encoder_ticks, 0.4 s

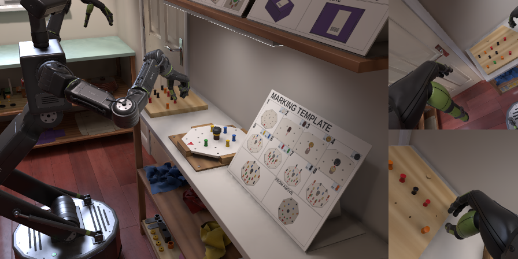R joints 65 48 -48 108 56 -82 33, 539 -207 82, 8 1 -100, 96 25 8, 22, tips 15 28 124, 24 65 125, 6 66 125, -9 40 66, -21 39 60. L joints 147 50 -79 118 114 -106 73, 288 176 343, 0 0 -100, -100 0 0, 96, tips 15 12 123, 21 -106 124, 4 -106 125, -13 -107 122, -28 -104 102. Torso joints 325. Base. Camera -25 -1737 685, 35 84 -42, 92 -38 0
2792,2595,1500,3281,2688,1111,2424,22,15,28,124,24,65,125,6,66,125,-9,40,66,-21,39,60,3716,2622,1150,3396,3348,838,2876,96,15,12,123,21,-106,124,4,-106,125,-13,-107,122,-28,-104,102,325,0,0,2048

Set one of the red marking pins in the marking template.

2807,2497,1441,3260,2639,1124,2450,22,15,28,124,24,65,125,6,66,125,-10,40,66,-21,39,59,3716,2622,1150,3396,3349,838,2877,96,15,12,123,21,-106,124,4,-106,125,-13,-107,122,-28,-104,102,326,0,0,2048
